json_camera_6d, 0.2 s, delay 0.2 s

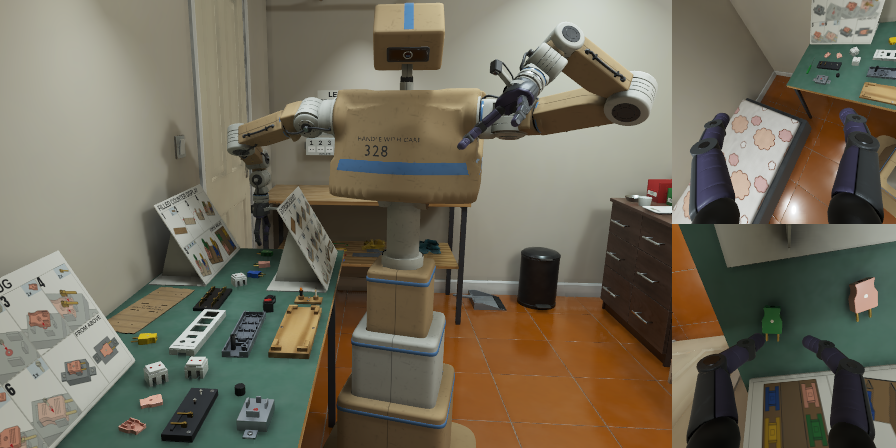R -279 61 1944, 0 97 23, -25 23 -94, 44, tips 0 -31 146, 0 30 147. L 293 -175 978, -62 68 -39, -42 14 90, 126, tips 0 75 146, 0 -74 147. Base. Camera 587, 0 -97 -24
{"right": {"position": [-0.279, 0.061, 1.944], "rotation": [0.968, 0.054, -0.246, -0.252, 0.226, -0.941], "gripper": 0.044, "thumb": [0.000, -0.031, 0.146], "index": [0.000, 0.030, 0.147]}, "left": {"position": [0.293, -0.175, 0.978], "rotation": [-0.665, -0.720, -0.197, -0.418, 0.140, 0.897], "gripper": 0.126, "thumb": [0.000, 0.075, 0.146], "index": [0.000, -0.074, 0.147]}, "base": [0.000, 0.000, 0.000]}

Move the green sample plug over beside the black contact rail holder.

{"right": {"position": [-0.276, 0.057, 1.965], "rotation": [0.970, 0.058, -0.238, -0.245, 0.232, -0.942], "gripper": 0.044, "thumb": [0.000, -0.031, 0.146], "index": [0.000, 0.030, 0.146]}, "left": {"position": [0.293, -0.174, 0.978], "rotation": [-0.665, -0.720, -0.198, -0.419, 0.140, 0.897], "gripper": 0.126, "thumb": [0.000, 0.075, 0.146], "index": [0.000, -0.074, 0.147]}, "base": [0.000, 0.000, 0.000]}
